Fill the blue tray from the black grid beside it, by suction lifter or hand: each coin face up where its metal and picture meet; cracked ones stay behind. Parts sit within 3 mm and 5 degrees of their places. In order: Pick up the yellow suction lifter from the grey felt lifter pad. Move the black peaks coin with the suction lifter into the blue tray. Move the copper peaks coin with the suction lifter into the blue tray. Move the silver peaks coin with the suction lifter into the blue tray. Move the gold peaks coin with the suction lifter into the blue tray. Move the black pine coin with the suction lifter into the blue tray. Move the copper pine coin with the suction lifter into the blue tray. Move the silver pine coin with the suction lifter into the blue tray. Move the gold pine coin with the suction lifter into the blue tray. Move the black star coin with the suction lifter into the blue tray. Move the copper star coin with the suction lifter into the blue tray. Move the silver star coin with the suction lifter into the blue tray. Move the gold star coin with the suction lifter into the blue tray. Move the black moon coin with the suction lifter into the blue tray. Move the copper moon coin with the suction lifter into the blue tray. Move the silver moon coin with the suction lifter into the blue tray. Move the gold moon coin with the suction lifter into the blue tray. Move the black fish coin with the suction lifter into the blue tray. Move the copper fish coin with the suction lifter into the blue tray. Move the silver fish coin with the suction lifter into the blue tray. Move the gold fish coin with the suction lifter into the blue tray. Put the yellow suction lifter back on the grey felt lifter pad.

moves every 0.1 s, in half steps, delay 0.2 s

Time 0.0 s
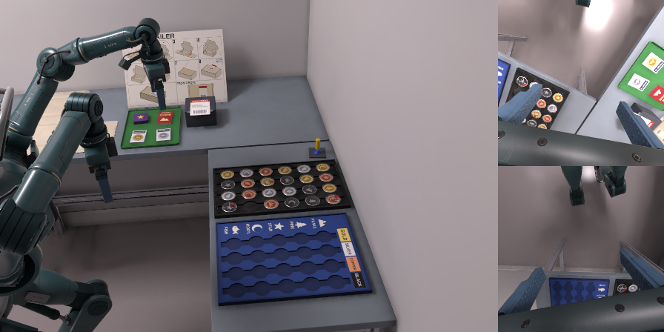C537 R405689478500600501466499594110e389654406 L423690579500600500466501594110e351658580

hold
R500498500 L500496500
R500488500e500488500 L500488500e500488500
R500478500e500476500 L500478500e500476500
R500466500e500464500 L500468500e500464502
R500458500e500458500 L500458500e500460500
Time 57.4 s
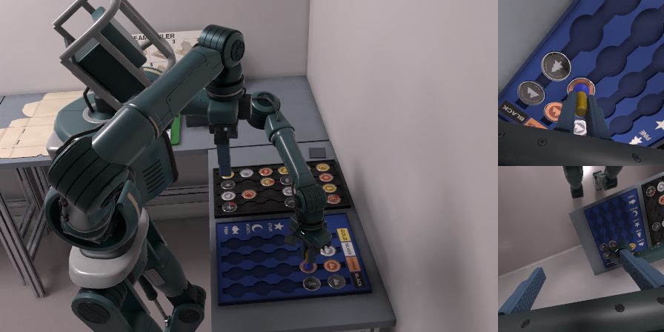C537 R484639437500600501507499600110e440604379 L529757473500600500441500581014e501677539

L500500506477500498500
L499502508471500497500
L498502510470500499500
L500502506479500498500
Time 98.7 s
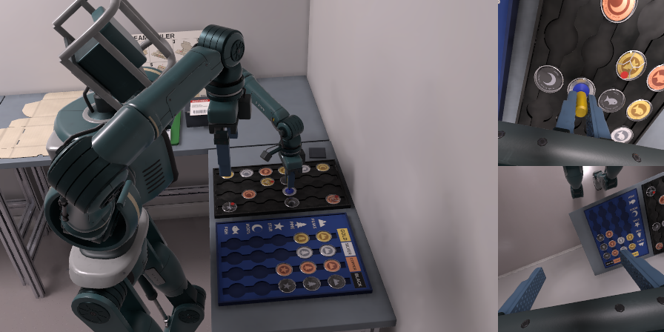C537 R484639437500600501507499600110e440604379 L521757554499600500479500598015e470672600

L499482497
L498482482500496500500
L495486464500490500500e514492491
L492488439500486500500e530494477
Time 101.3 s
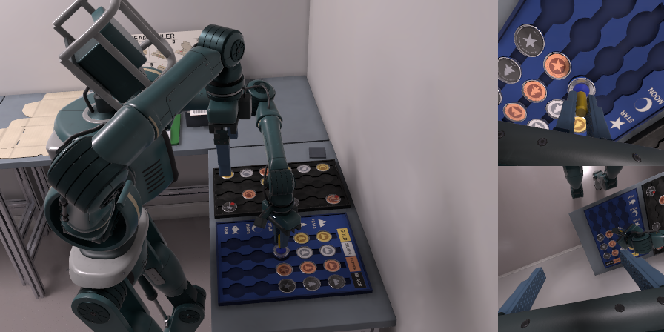C537 R484639437500600501507499600110e440604379 L511755486500600500441500581015e498679557

L500512500
L500510500498500499500
L499506502490500498500
L500502506479500498500
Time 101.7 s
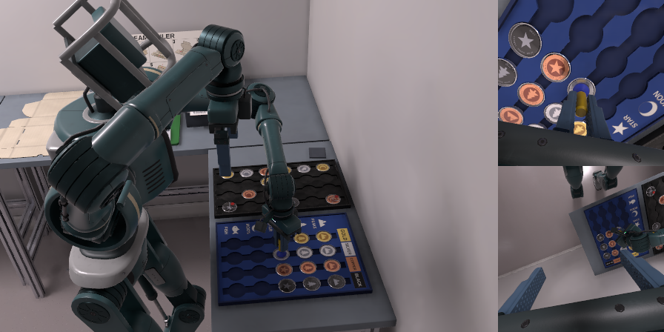C537 R484639437500600501507499600110e440604379 L511757486500600499441501581015e498680557

L498502510470500499500
L498502510468500498500
L498502506479500498500
hold
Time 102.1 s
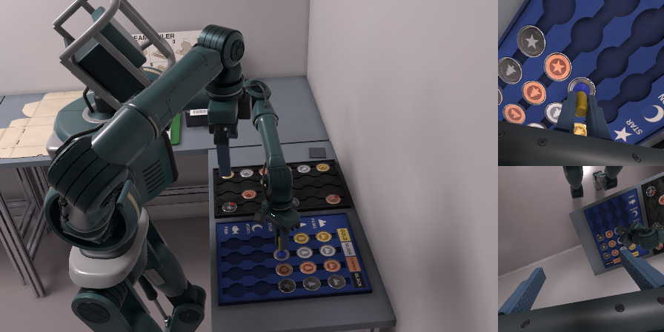C537 R484639437500600501507499600110e440604379 L511757487502598478441519579015e494682568

hold
L499496502
L499488504
L491484518502502501500
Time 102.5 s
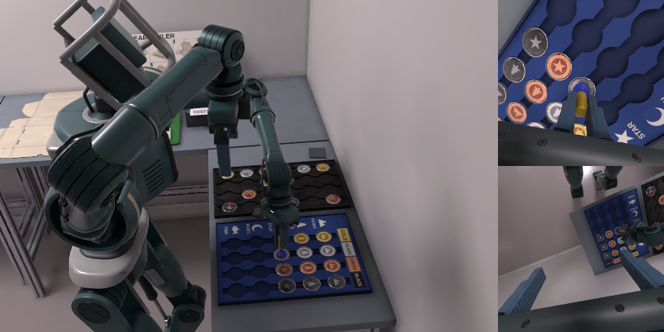C537 R484639437500600501507499600110e440604379 L511757488502597478441519579015e493682570

L483486538504506500500
L472490562506508500500
L464494581506508500500
L458496591506508500500
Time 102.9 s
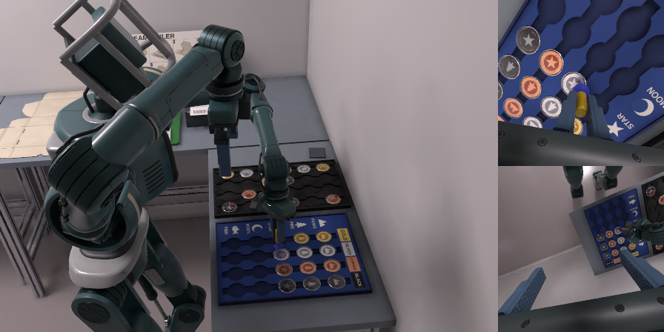C537 R484639437500600501507499600110e440604379 L506754497501598480445517582015e490680577

L457496595507508498500
L456496597508508501500
L456496597508508501500e433474568
L456496597506508500500e426472564
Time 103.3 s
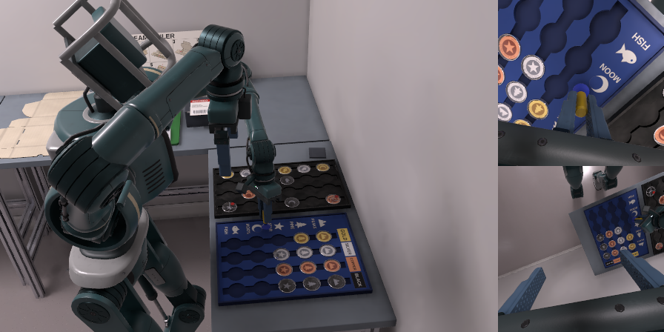C537 R484639437500600501507499600110e440604379 L498753515501599484449514585015e478676593

L454498596506508500500
L454500598508508501500
L455500599508508501500
L455502599508508501500
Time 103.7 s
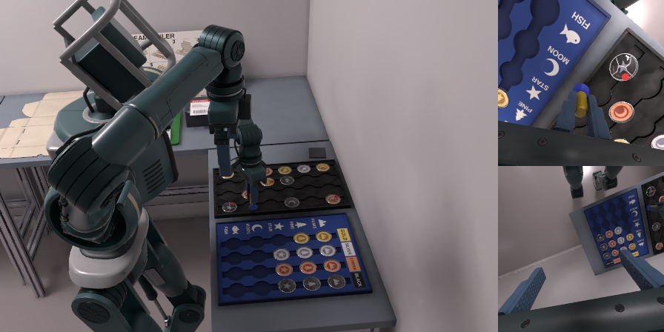C537 R484639437500600501507499600110e440604379 L489752536500599489455510588015e460671606

L455502599508508501500
L455502599509508499500
L455502599507508498500
L458504593506508500500
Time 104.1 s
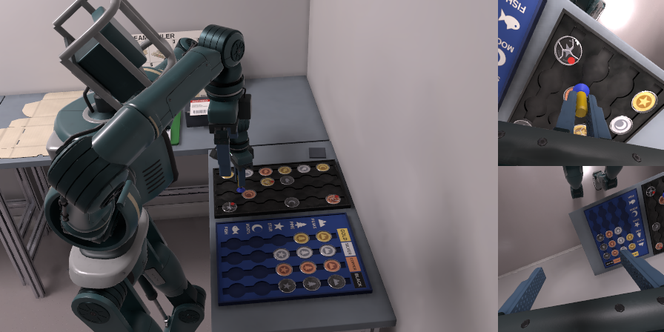C537 R484639437500600501507499600110e440604379 L479752557500600494460505591015e437667614

L460504585508508501500
L468506571508508501500
L478506551506506500500e454494497
L487504527
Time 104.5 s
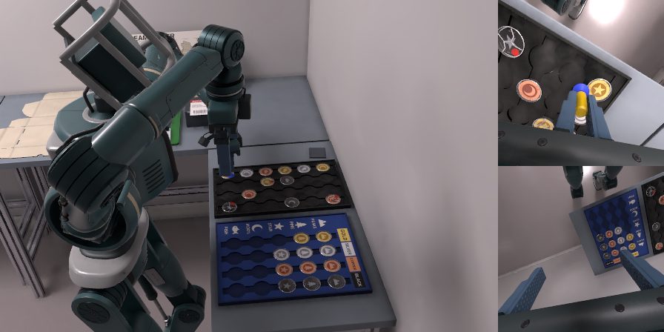C537 R484639437500600501507499600110e440604379 L471753574500600499465501594015e418662615

L496502509500502500500
hold
hold
L502510501
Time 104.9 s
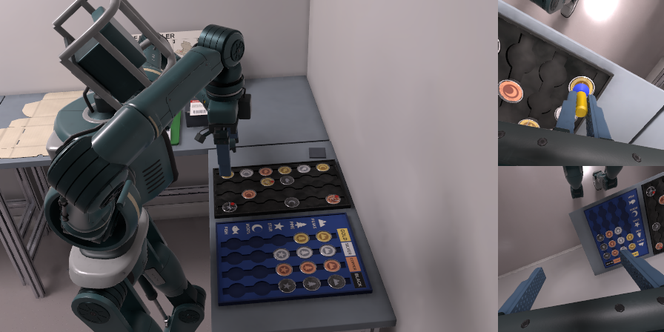C537 R484639437500600501507499600110e440604379 L469754578500600500467500595015e415662614

L501520503
L501520503
L500514500
hold
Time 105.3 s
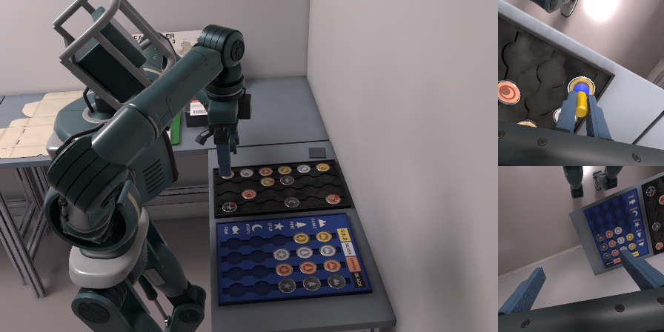C537 R484639437500600501507499600110e440604379 L470757579500600500467500595015e417662614

L500504500
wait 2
L500502500
L500500500
L500496500
L500492500
L500486500
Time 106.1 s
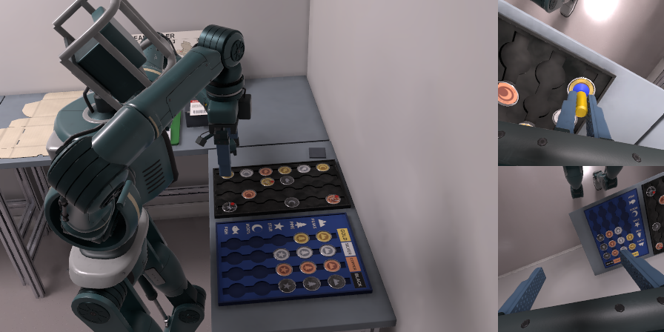C537 R484639437500600501507499600110e440604379 L470757579500600500467500595015e417662614

L501482496
L509484482500496500500
L519488462500494500500
L532490439500492500500
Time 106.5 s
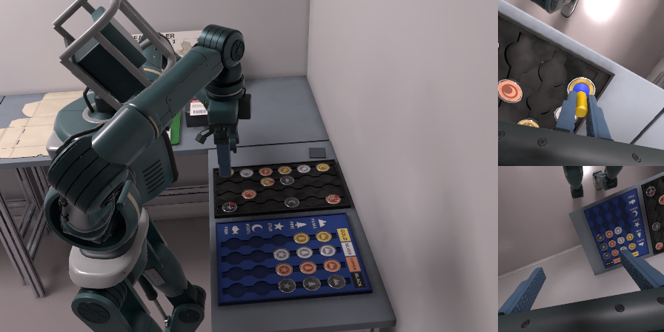C537 R484639437500600501507499600110e440604379 L471754576500600500465500594015e416662614

L541490422500492500500
L547492411500492500500
L549494405500490500500
L550494404498490499500
